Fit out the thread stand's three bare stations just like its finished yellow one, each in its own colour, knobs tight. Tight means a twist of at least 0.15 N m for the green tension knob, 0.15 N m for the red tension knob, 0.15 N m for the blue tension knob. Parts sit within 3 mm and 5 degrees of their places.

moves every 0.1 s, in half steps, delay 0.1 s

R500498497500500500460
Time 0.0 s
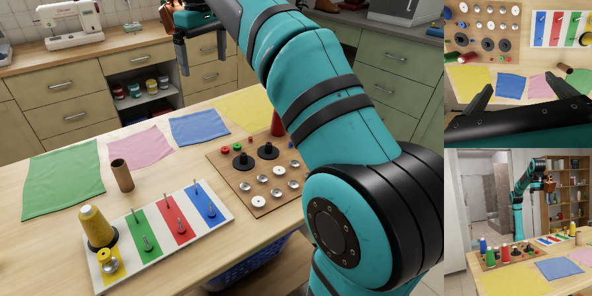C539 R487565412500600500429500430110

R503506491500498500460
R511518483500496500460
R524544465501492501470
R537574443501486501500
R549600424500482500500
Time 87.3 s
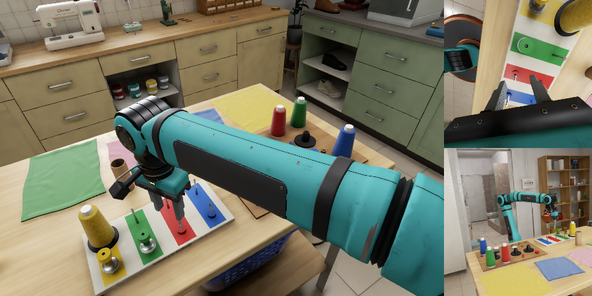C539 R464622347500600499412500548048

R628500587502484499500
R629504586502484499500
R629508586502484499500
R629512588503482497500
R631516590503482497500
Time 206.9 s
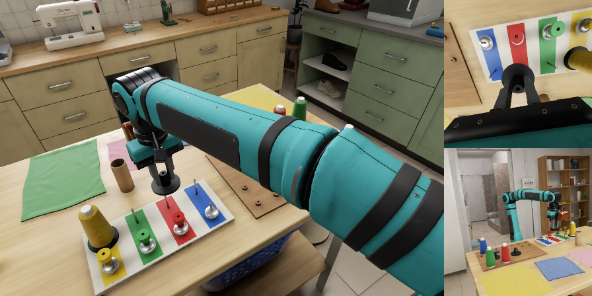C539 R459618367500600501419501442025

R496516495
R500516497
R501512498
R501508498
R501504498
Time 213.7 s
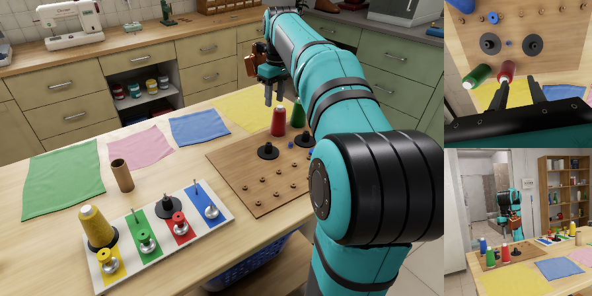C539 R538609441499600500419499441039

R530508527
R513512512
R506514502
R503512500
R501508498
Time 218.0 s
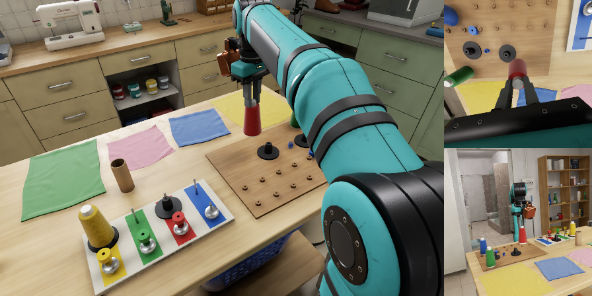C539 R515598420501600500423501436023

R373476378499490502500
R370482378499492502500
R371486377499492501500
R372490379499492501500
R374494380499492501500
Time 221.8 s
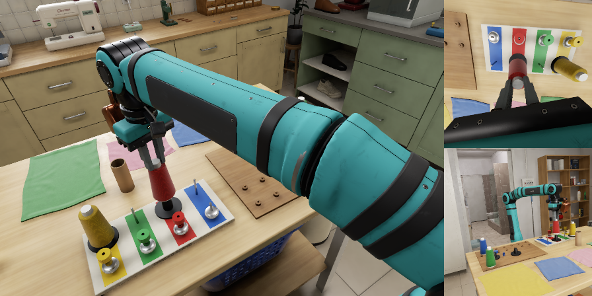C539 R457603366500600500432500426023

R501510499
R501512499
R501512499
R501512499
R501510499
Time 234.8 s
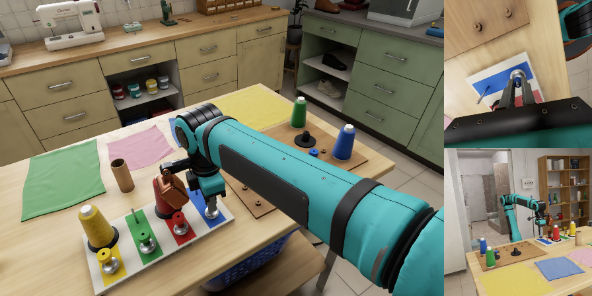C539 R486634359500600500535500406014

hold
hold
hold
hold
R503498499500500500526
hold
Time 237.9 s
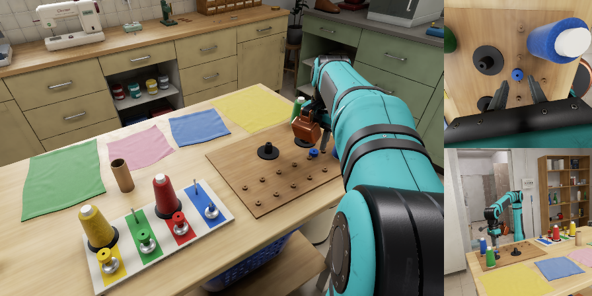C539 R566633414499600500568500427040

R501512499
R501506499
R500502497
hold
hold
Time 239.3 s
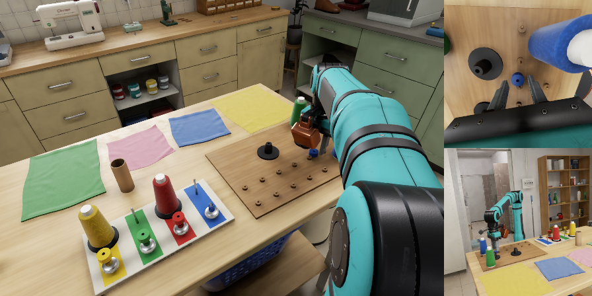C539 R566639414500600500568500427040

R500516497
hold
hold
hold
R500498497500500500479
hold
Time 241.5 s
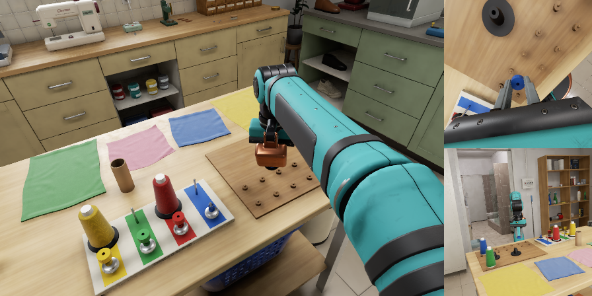C539 R524626385501600501598499482025

R370484407498444502500
R379488414498448502500
R390490421498452502500
R408494434498458502500
R424498446500466502500
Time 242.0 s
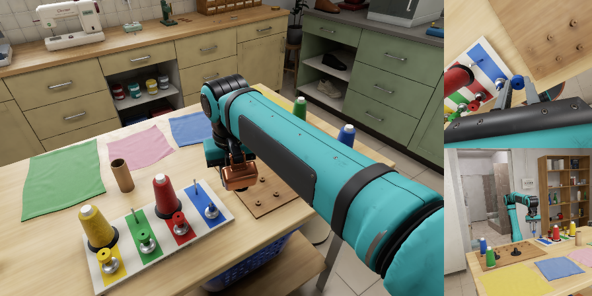C539 R498623367501600501598499521025

R444502460499474504500
R459504469499482502500
R472506478499488502500
R481508487499492502500
R490510492
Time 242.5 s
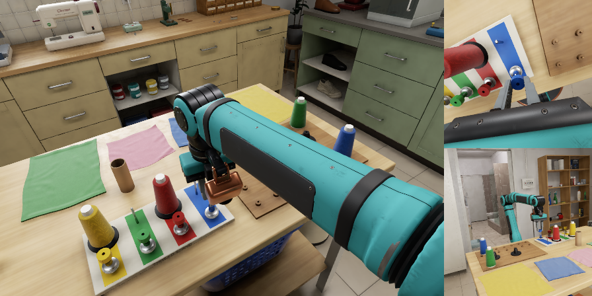C539 R487624360500600500593499536025

R497514497
R499514497
R501510498
hold
hold
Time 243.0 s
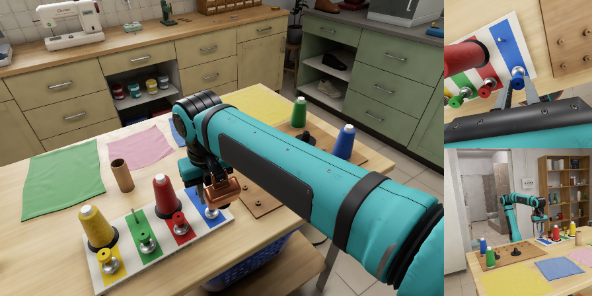C539 R486627359500600500593500537025

hold
hold
hold
R503500499
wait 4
R503502499
R503506499
R501510498
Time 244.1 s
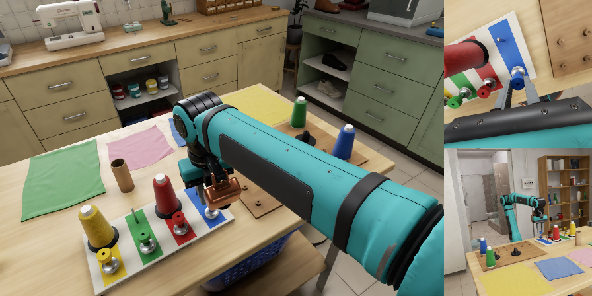C539 R486627359500600500593500537025

R501510498
R501508498
hold
hold
R503500499500528500500
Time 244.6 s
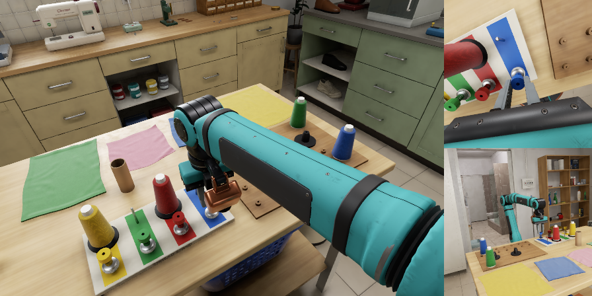C539 R486629359500600500593500537025

R501500498500558500500
R501500498500592500500
R500500500500614500500
R500500500500628500500
R502500500500632500500
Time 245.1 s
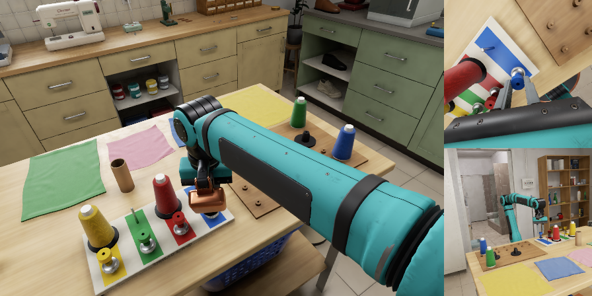C539 R486629359500600500600500493025

R502500499500634500500
R502500499500634500500
R502500499500634500500
R503500500500634500500
R502500501500634500500
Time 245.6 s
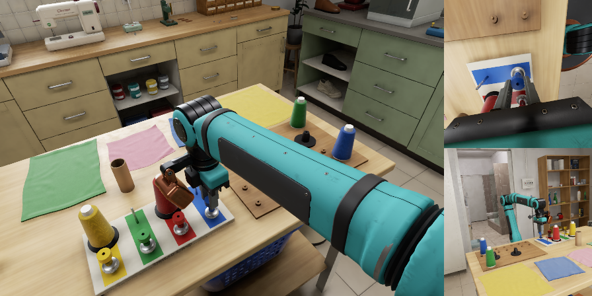C539 R486629359500600500549500413025

R502500501500634500500
R502500500500634500500
R502500500500634500500
R502500499500636500500
R502500499500636500500
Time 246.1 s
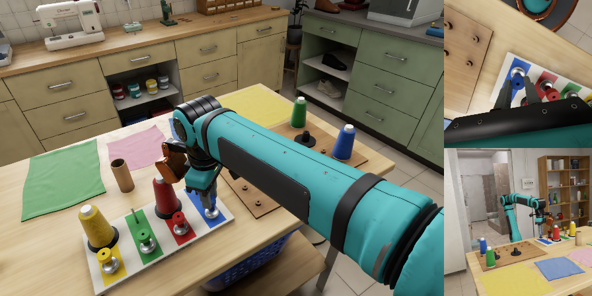C539 R486629359500600500454500411025

R503500500500634500500
R503500500500634500500
R503500499500634500500
R502500499500634500500
R502500498500634500500
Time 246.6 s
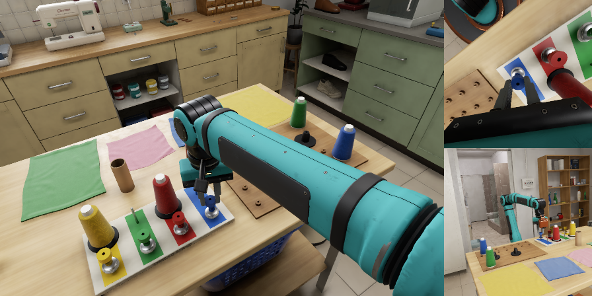C539 R486629359500600500402500481025

R502500500500634500500
R502500499500634500500
R502500499500634500500
R502500499502634499500
R501500498500634500500
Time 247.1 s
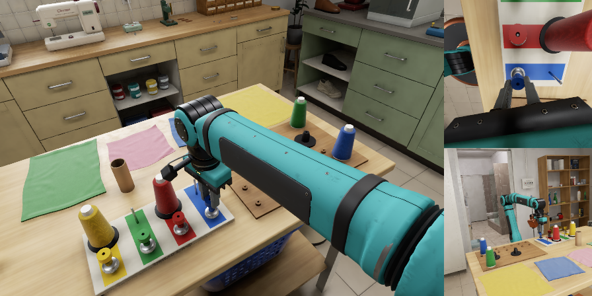C539 R486629359499600500438500578025

R501500498500634500500
R502500499500636500500
R502500498500636500500
R502500498500628500500
R502500499500590500500
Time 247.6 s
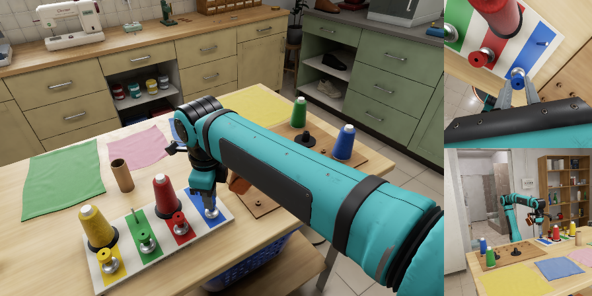C539 R486629359500600500523500597025

R502500499
R502500499500516500500
hold
hold
hold
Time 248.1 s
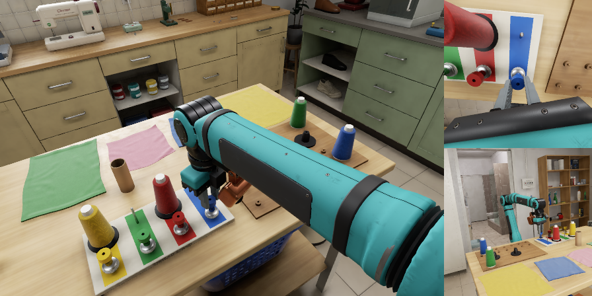C539 R486629359500600501567500575025

R501500499500488500510
R500500500500472500508
R500500500500436500500
R500498500500404500500
R502498499500382500500
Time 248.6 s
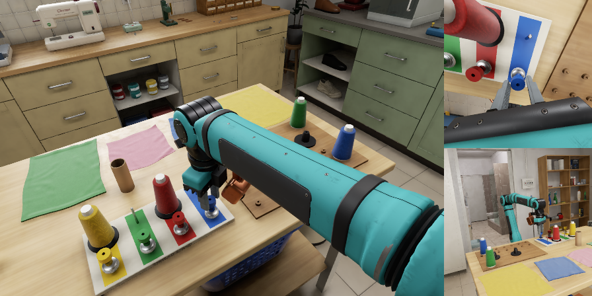C539 R486629359500600500548500587033

R502498499500374500500
R501498498500372500500
R502498498500370500500
R502498498500370500500
R503498499500370500500
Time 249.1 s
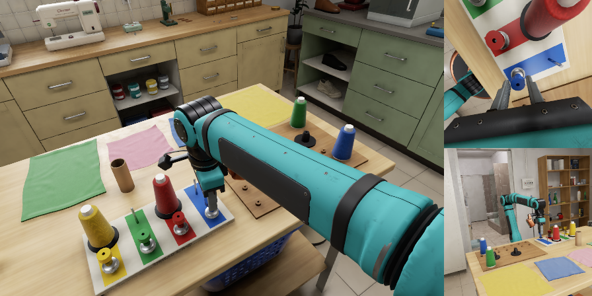C539 R486629359500600500458500591033

R501498498502370501500
R501498498502370501500
R502498499501372502500
R502498499500372500500
R502498499500372500500
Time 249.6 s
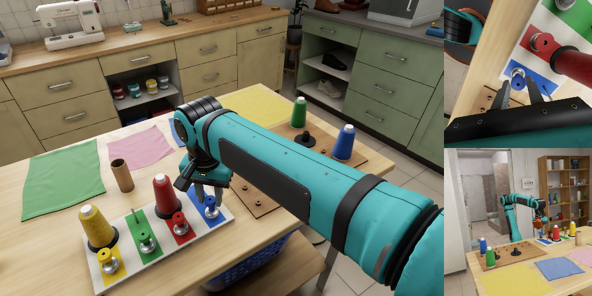C539 R486629359500600500402500518033

R502498498500370500500
R500498498500370500500
R501498498500370500500
R501498498500370500500
R501498498500370500500
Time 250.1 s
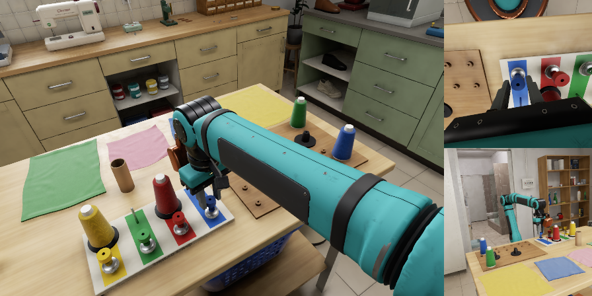C539 R486629359501600500429500430033

R502498499500372500500
R502498499498372501500
R502498499498372501500
R502498500500370502500
R502498500500370502500
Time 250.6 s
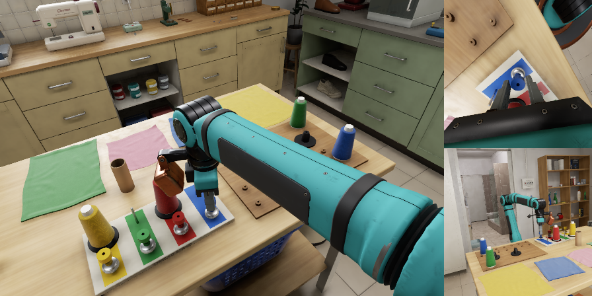C539 R486629359500600500516500401033

R502498499500370500500
R501498498500370500500
R501498498500370500500
R501498499500372500500
R502498499500372500500
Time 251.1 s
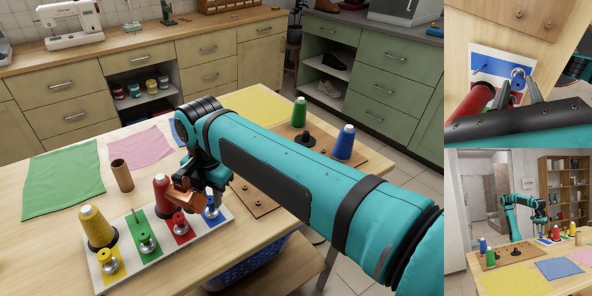C539 R486629359500600500590500457033

R501498497500370500500
R500498498500378498500
R500498498500412498500
hold
hold
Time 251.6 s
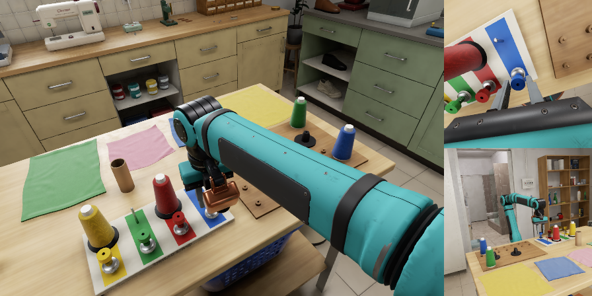C539 R486629359500600500593500538033

hold
hold
hold
R503498499500500500487
hold
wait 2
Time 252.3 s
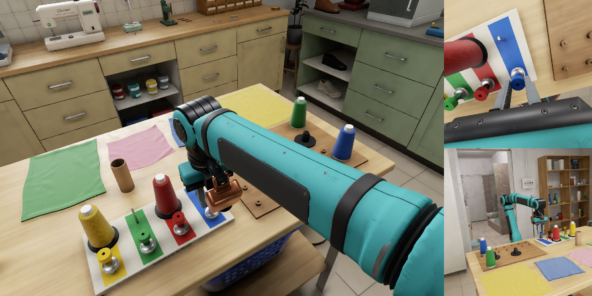C539 R486629359500600500591500541027

R503498499502516501500
R503498499502542501500
R503498499500574500490
R503498499500604500500
R502500498500622500500
R502500500500632500500
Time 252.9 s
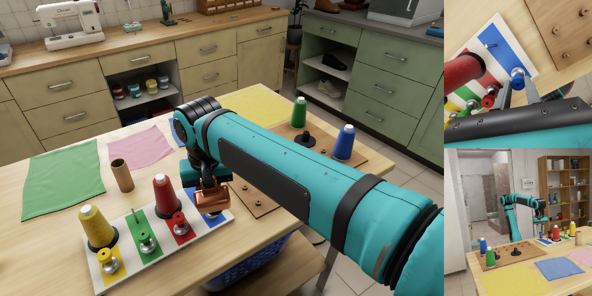C539 R486629359500600500600500506027

R502500500500636500500
R502498499501636502500
R502498499501636502500
R501500499500636500500
R503500500500636500500
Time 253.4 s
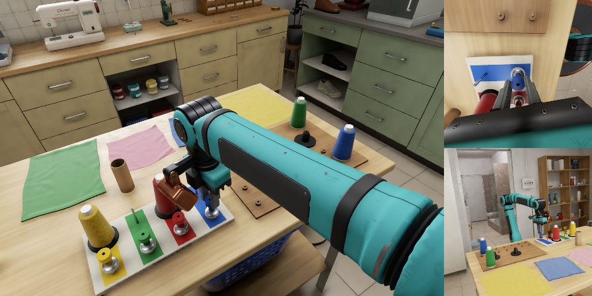C539 R486629359500600500560500420027

R503500499500634500500
R502500499502634500500
R502498500502634500500
R502498500500636500500
R502500499500636500500
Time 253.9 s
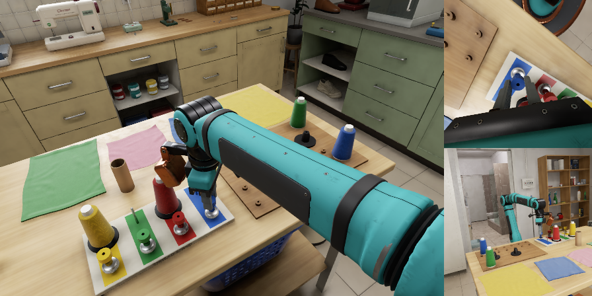C539 R486629359500600500465500406027

R502500499502636499500
R501498499500634500500
R503498500500634500500
R503498499500636500500
R502498500500636500500
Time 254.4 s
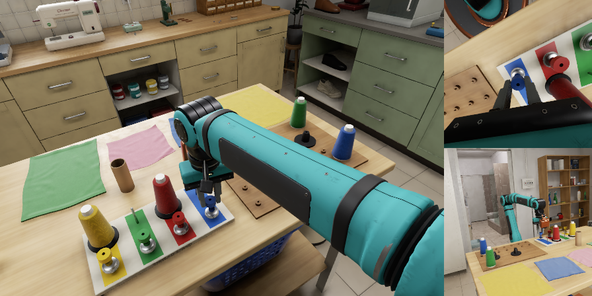C539 R486629359500600500402500479027

R502500500500636500500
R502500500500634500500
R502498499500634500500
R502498499500636500500
R501498499500636500500
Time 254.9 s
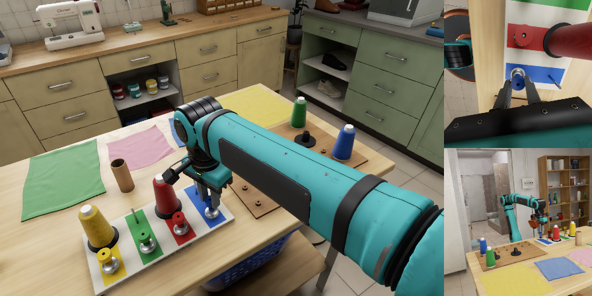C539 R486630359500600500430500571027

R503500499500636500500
R503500499500634500500
R502500500500634500500
R502498500500634500500
R502498500500612500500
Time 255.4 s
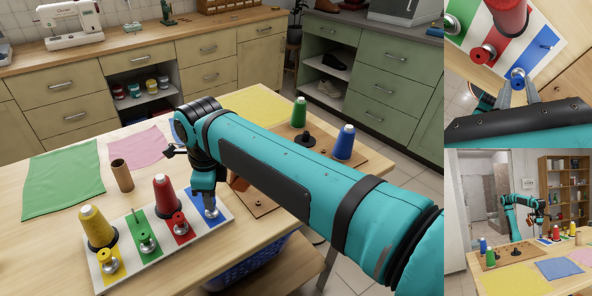C539 R486630359500600500522500598027

R502498499500570500500
hold
hold
hold
hold
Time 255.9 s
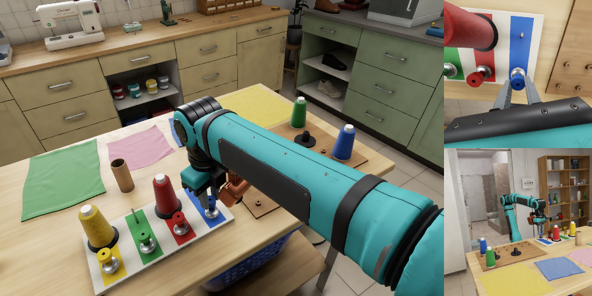C539 R486630359500600500566500575027

R501498499500488500510
R501498499500472500506
R502498499500438500500
R502498499500406500500
R502498499500382500500
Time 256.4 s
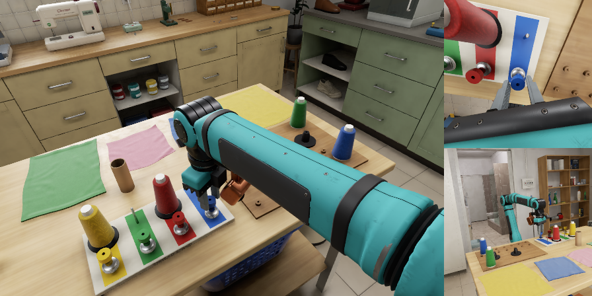C539 R486630359500600500554500584033

R502498499500374500500
R502498500500372500500
R502498498500370500500
R500498498500370500500
R501498498502370501500
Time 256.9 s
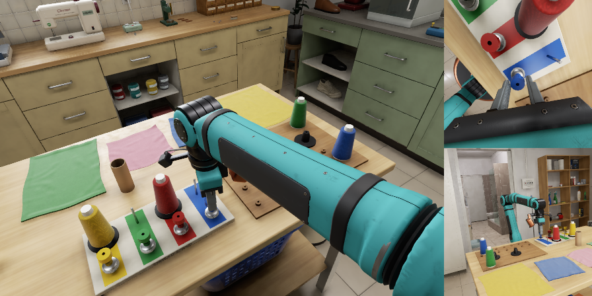C539 R486630359500600500468500595033

R501498498502370501500
R501498498502372501500
R502500499500372500500
R502500499500372500500
R502498499500370500500
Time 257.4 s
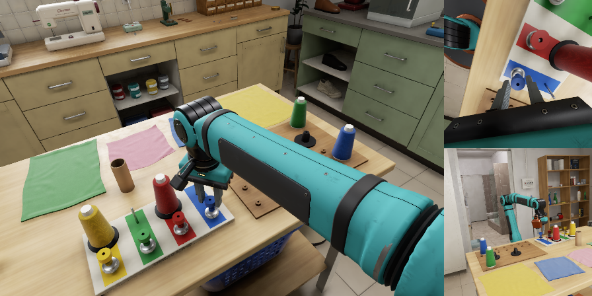C539 R486630359500600500404500528033

R502498498500370500500
R502498498500370500500
R502498499500370500500
R501498498500370500500
R501498498499370502500
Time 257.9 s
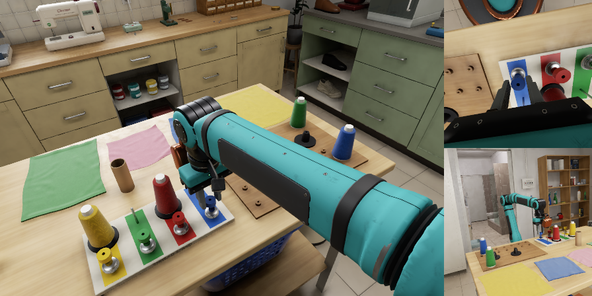C539 R486630359501600500422501437033

R502498499498372501500
R502498499500372500500
R502498499500372500500
R502498498500370500500
R502498498500370500500
